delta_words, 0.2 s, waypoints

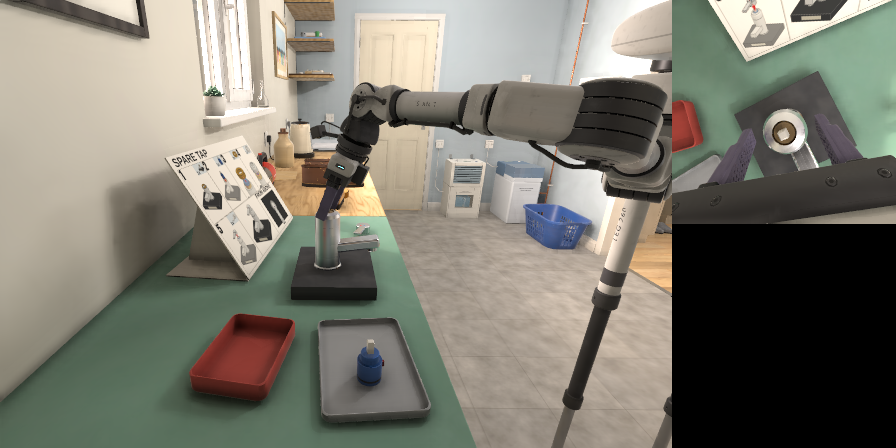R -16 223 716, -36 93 9, 26 1 97, 71. Camera 383, 0 34 94, 100 -1 0

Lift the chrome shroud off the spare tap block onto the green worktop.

R down 14 cw 1 close 3
